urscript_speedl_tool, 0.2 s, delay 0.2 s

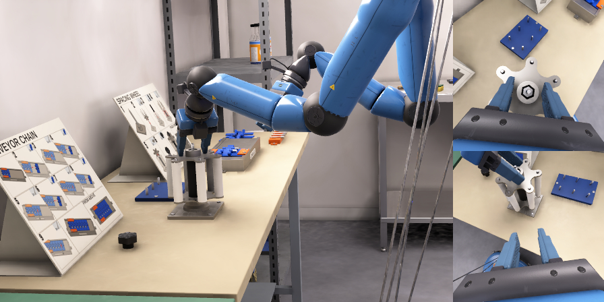R 87 309 1911, -59 78 -22, -35 0 94, 36. L -106 349 1832, -18 81 56, 95 0 31, 53. Base. Camera 517, -1 19 98, 100 5 0

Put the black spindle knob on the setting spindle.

speedl(in_tool([0.000, 0.000, 0.000, 0.00, 0.00, 0.00]), a=5) # right
rq_move(157) # right
speedl(in_tool([0.021, 0.002, -0.050, 0.00, 0.00, 0.00]), a=5) # left
rq_move(112) # left
set_base([0.000, 0.000, 0.00])
